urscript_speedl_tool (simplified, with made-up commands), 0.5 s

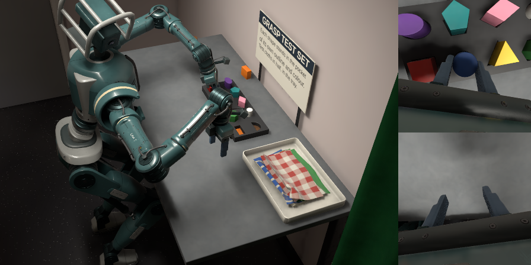R 68 1083 1168, -2 100 2, 49 2 -87, 65. L 88 1192 1633, 36 93 -2, -3 -1 -100, 41. Base. Camera 1247, 0 66 75, 100 0 0

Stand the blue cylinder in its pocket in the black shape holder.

right: speedl(in_tool([0.000, 0.000, 0.000, 0.00, 0.00, 0.00]), a=5)
right: rq_move(105)
left: speedl(in_tool([-0.006, 0.000, 0.017, 0.00, 0.00, 0.00]), a=5)
left: rq_move(184)
set_base([0.000, 0.000, 0.000])
